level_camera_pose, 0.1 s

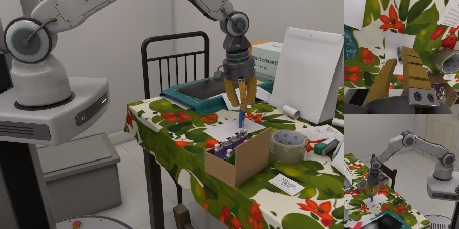R 198 368 870, 16 99 3, 81 -11 -58, 27. Camera 441, -2 41 91, 100 4 0
R550592467516599503581489442027

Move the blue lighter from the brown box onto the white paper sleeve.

R549592467516599502581489442030
